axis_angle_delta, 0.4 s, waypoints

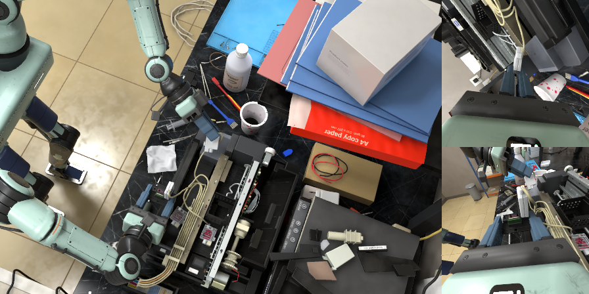R 518 -100 127, 0 95 -32, 100 0 0, 55. L 577 108 134, 81 -29 -50, -15 73 -67, 11. Camera 715 -493 1478, -7 39 -92, 93 36 8

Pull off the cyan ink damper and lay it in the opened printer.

right position: 0.0 0.0 0.0; rotation: 0.43 -0.80 -0.41 0.1; gripper: 4.5
left position: 0.0 0.7 -2.5; rotation: -0.34 0.24 0.91 4.7; gripper: 3.2
